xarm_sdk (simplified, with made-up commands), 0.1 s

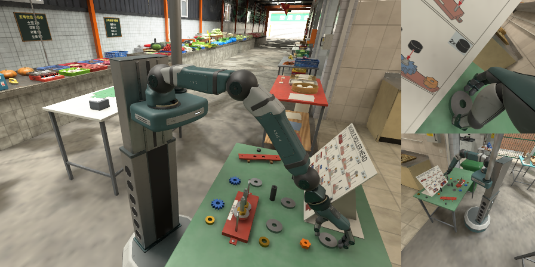R 741 154 19, -1 0 -100, 98 20 -1, 54, tips 15 12 124, 24 81 125, 6 82 125. Base. Camera 795 -515 652, -64 64 -44, 70 71 1
arm.set_servo_cartesian([740.9, 153.7, 18.8, -179.5, -0.1, 101.3])
arm.set_gripper_position(480)
arm.move_thumb(15.0, 12.2, 124.4)
arm.move_index(23.7, 81.1, 125.3)
arm.move_middle(6.4, 81.6, 125.1)
base.move(0.0, 0.0, 0.0)

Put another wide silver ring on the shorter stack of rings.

arm.set_servo_cartesian([740.3, 153.0, 12.0, -179.7, -0.1, 101.3])
arm.set_gripper_position(329)
arm.move_thumb(15.0, 15.5, 124.4)
arm.move_index(23.7, 78.1, 125.3)
arm.move_middle(6.4, 78.5, 125.1)
base.move(0.1, 0.0, 0.0)
